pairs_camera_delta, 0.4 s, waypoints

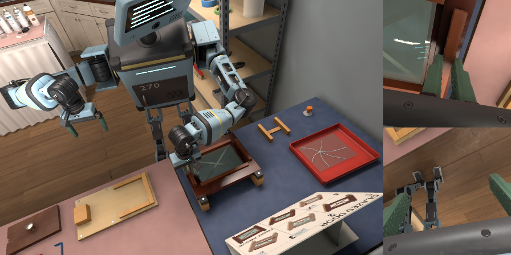R -400 15 906, 11 68 73, -98 20 -4, 110. L -12 178 947, 12 67 73, -91 36 -19, 13. Base. Camera 904, -11 -67 -73

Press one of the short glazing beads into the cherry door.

L: position x=+5 y=-8 z=+0 rotation rx=-0.3 ry=-2.0 rz=-2.2 grip=-13
